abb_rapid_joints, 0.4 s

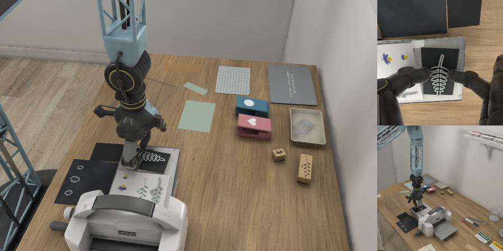R joints 5 56 0 128 -1 -3 -88, 504 -38 835, -2 1 -100, 10 100 0, 31, tips 0 -30 158, 30 108 170, 0 25 160, -30 107 170. Torso joints 690. Camera 735 -637 1557, -12 70 -70, 99 15 -1
MoveAbsJ [5.3,55.8,0.2,127.8,-1.2,-2.6,-88.4], vmax, fine, tool0;
g_MoveTo 31.2;
Set_thumb [0.0,-29.8,158.1];
Set_index [30.3,108.5,169.8];
Set_middle [0.0,24.7,160.0];
Set_ring [-30.3,107.5,170.2];
Set_torso [690.3];

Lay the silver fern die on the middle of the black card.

MoveAbsJ [5.5,57.7,0.3,126.8,-1.4,-3.9,-88.2], vmax, fine, tool0;
g_MoveTo 16.7;
Set_thumb [0.0,-26.8,156.9];
Set_index [30.3,114.0,165.4];
Set_middle [0.0,20.1,158.1];
Set_ring [-30.3,107.3,170.3];
